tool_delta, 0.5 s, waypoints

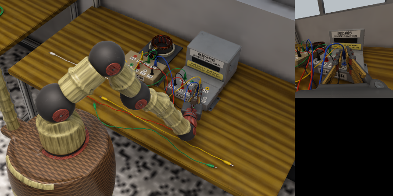R 252 1413 1378, 26 2 96, 96 1 -26, 10. Base. Camera 1511, 0 73 68, 100 -1 0

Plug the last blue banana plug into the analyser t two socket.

R496501501500500500490 B500499500
